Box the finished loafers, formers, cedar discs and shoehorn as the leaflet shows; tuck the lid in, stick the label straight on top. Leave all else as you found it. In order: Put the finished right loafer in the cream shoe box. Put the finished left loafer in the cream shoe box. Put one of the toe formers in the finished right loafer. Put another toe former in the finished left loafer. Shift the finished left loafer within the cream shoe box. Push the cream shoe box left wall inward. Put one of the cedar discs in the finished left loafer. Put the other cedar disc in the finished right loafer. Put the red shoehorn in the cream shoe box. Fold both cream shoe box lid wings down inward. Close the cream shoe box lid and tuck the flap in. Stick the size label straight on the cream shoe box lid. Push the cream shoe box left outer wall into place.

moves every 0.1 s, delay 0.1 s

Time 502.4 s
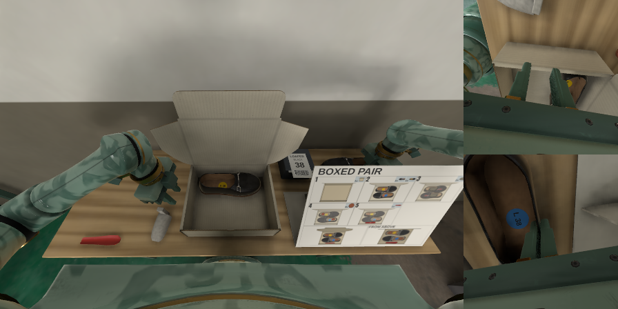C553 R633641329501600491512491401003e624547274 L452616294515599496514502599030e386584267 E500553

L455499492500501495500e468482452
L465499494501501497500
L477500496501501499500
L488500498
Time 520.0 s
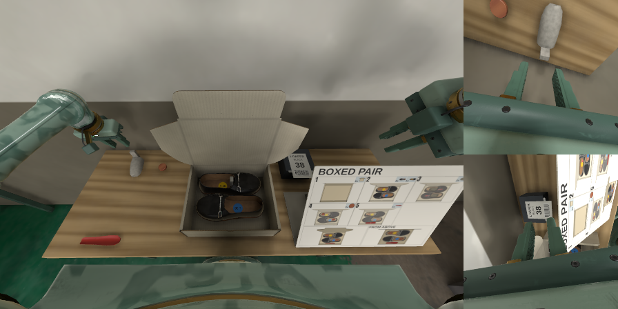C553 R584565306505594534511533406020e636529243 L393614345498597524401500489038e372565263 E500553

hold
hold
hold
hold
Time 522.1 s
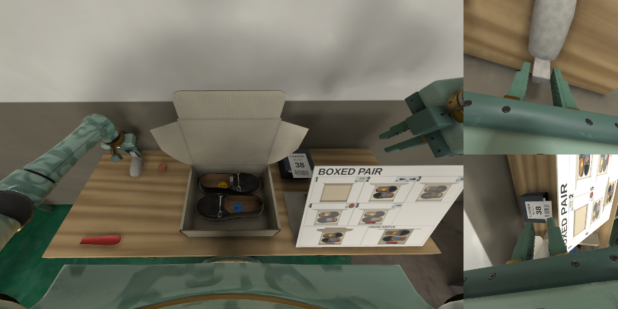C553 R584565306505594534511533406020e636529243 L390642355497597524401500487032e384578271 E500553

hold
L500500500500500500497
L500500500
L500499500500500500497
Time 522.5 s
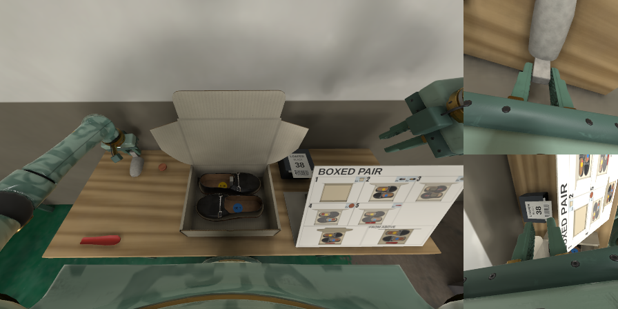C553 R584565306505594534511533406020e636529243 L390642355497597524401500487026e384578271 E500553

hold
L500500500500500500497
hold
L500500499500500500497
hold
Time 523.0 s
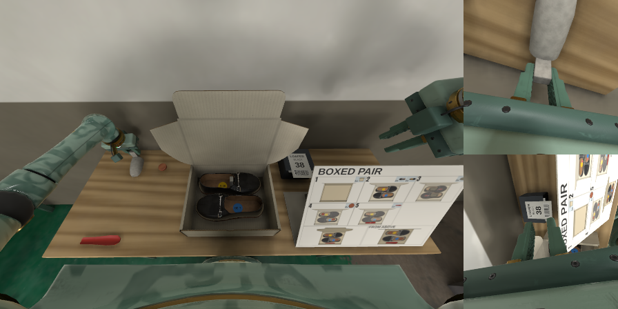C553 R584565306505594534511533406020e636529243 L390642355497597524401500487021e384578271 E500553

hold
hold
L500488498500500500497
L501474495
L503461489500501500500
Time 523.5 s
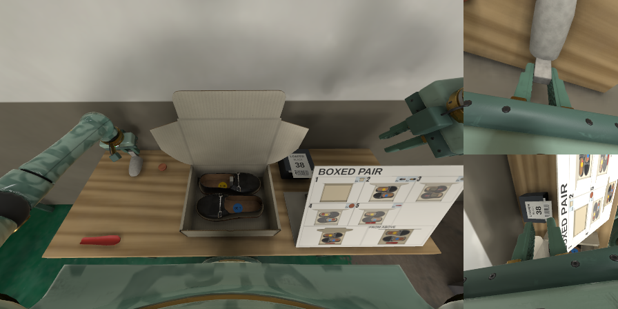C553 R584565306505594534511533406020e636529243 L390638355497597524401500487021e383577271 E500553

L508455484500503500500
L517458478498508501500
L526466472497513501500
L533472469497516501500
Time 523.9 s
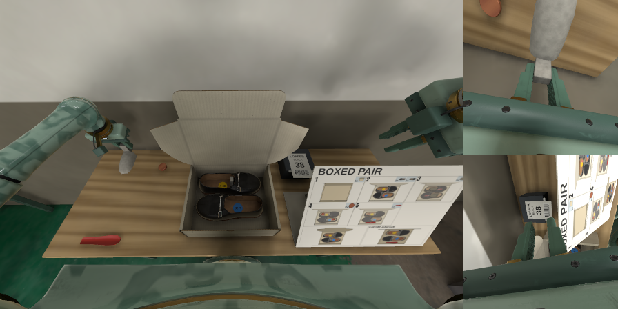C553 R584565306505594534511533406020e636529243 L395620347498597523400498496021e375570266 E500553

L537476468496518501500
L539478468496518501500
L539479469496518500500
L541480468496519500500e500497503
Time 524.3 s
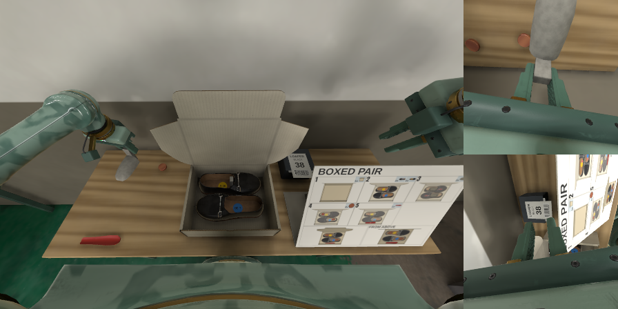C553 R584565306505594534511533406020e636529243 L411610333501598519403497522021e371565262 E500553

L542481469497520500500
L543483470497520500500
L544485471497520500500
L546487473498520499500
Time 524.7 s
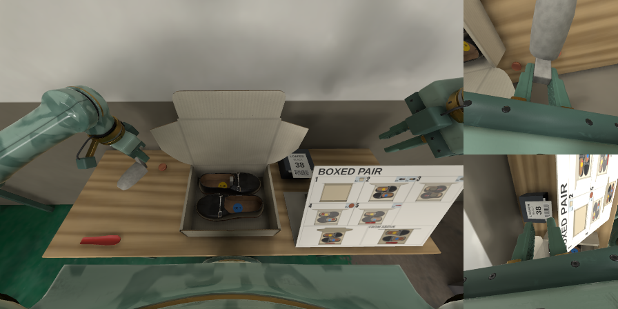C553 R584565306505594534511533406020e636529243 L430602320506599514413498550021e372563265 E500553

L547489474499520499500
L548492475499520499500
L550495477499520499500e527509530
L551498479499520498500e532512530
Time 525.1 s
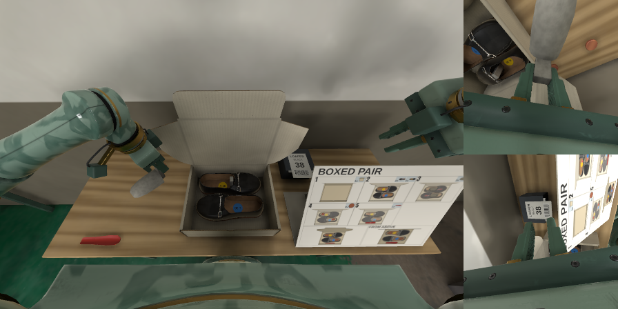C553 R584565306505594534511533406020e636529243 L450597309511599511432499574021e379564276 E500553

L551501481500519498500e536512529
L551504483500518498500e540514527
L551506485500517498500e543516523
L551508487500517498500e545517518
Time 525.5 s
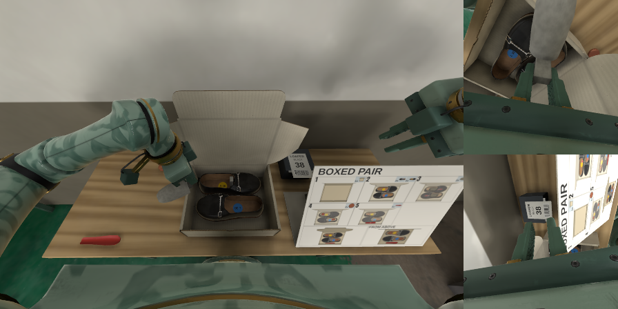C553 R584565306505594534511533406020e636529243 L473599301516599507456501590021e395569289 E500553

L550510488501516498500e546519513
L550512488501516497500e547522507
L551514489501516497500e547523502
L550514491501515497500e547522497
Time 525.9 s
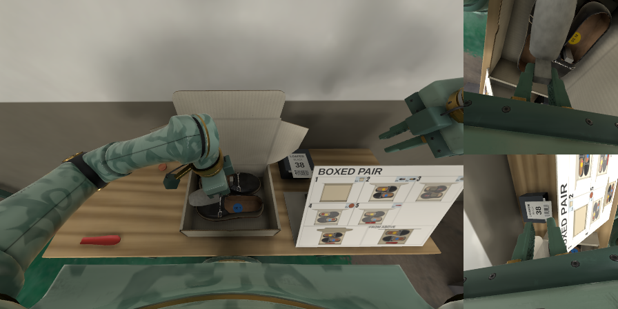C553 R584565306505594534511533406020e636529243 L496604296520598503480501598021e416577295 E500553

L547513491501514497500e544522492
L537511493501511497500
L526508495501508498500
L513504498
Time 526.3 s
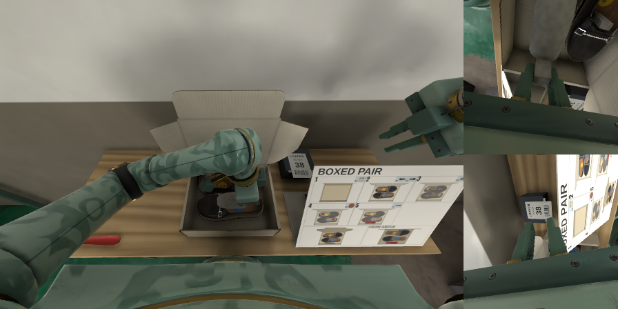C553 R584565306505594534511533406020e635529243 L514609292523597500500500600021e435586293 E500553

hold
hold
hold
L503511505501499499500
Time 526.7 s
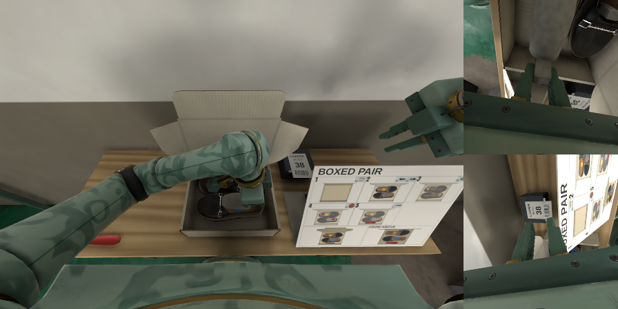C553 R584565306505594534511533406020e636529243 L516610292524597500502500600021e438587292 E500553

L506523510e504522480
L505529509500499499500
L503530506500498499500
L501530503501499499500
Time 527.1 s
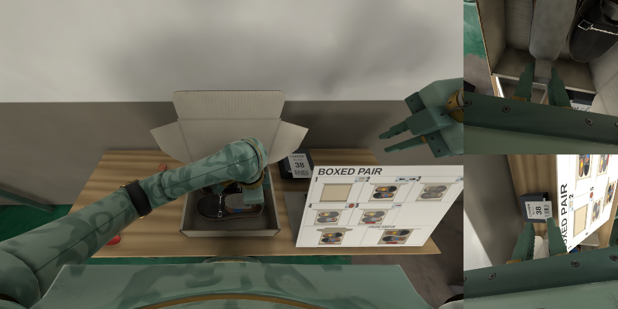C553 R584565306505594534511533406020e635529243 L518620295525597500500500600021e439594286 E500553

L498530501
L493526500
L487521500
L483517500e485509487
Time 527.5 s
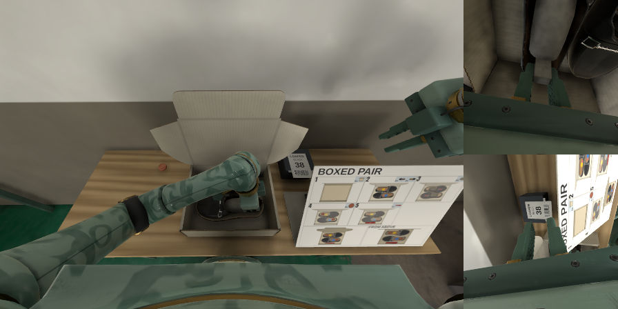C553 R584565306505594534511533406020e635529243 L516632296526597500500499600021e437600278 E500553

L481513499
L478508499
L475503500
L475501500
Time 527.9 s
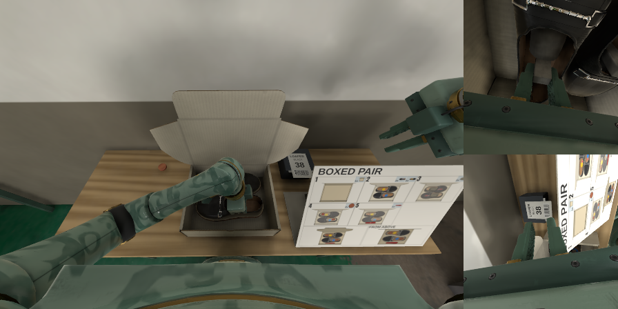C553 R584565306505594534511534406020e635529243 L507637296526597501500499600021e428603273 E500553

L477501500
L482501500
L487500499500500501508
L493500499
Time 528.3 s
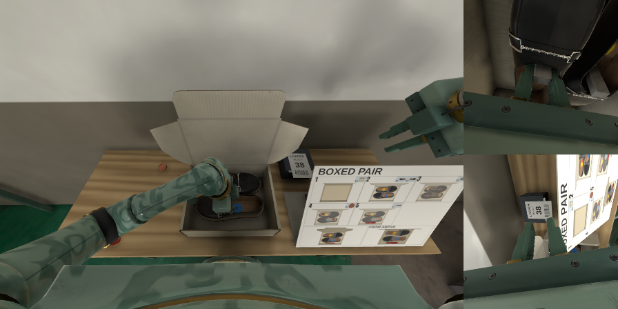C553 R584565306505594534511534406020e636529243 L498637296526597501500499600021e419602271 E500553

hold
hold
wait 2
L497488500
L495475500499500500500
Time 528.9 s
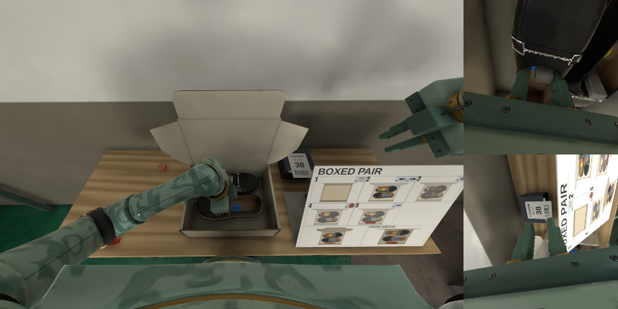C553 R584565306505594534511534406020e635529243 L497637295525597501500499600028e417602271 E500553

L497464500e499486519
L497459500499499500532
L486462501499495501500
L472470502498490502500
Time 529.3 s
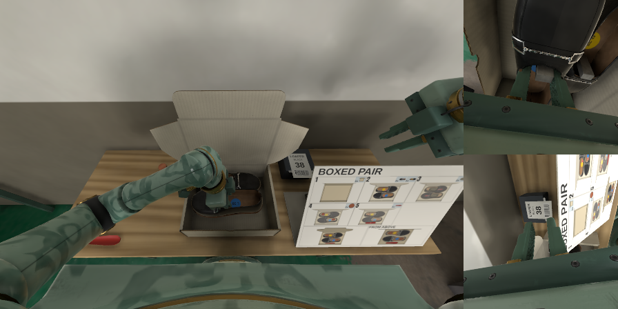C553 R584565306505594534511534406020e635529243 L495624296525597500499500600029e416596279 E500553

L459484503497486503500
L450495504497483503500e458485488
L447499505497482503500e457488479
L447500507498482504500e459485477
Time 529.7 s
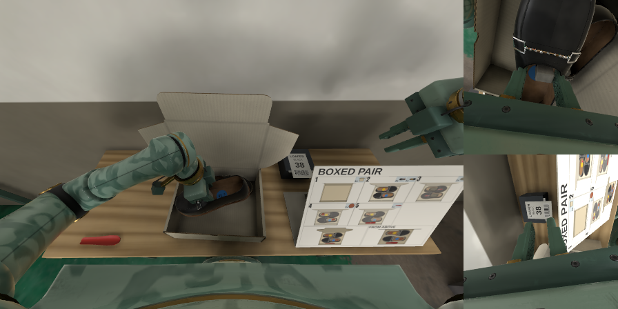C553 R584565306505594534511533406020e635529243 L479616297522598502478503598039e401587279 E500553

L447499510498483504500e461482477
L449498511498485502500e464481475
L449498514499485502500e466481474
L449497517500485502500e471479476
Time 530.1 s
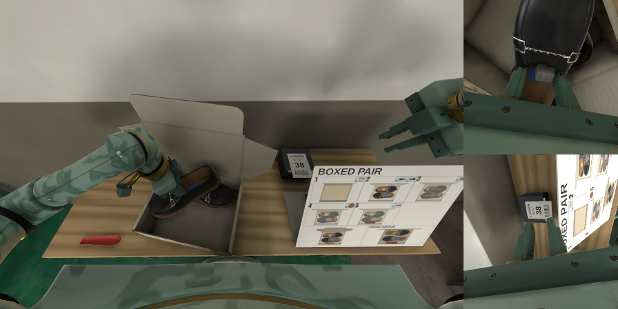C553 R584565306505594534511534406020e635529243 L456616301519598503454506589039e383580268 E500553

L450496519500486501500e475479478
L451495520500487501500e479480480
L452495522501487501500e484482484
L454497526501485501500e489485489
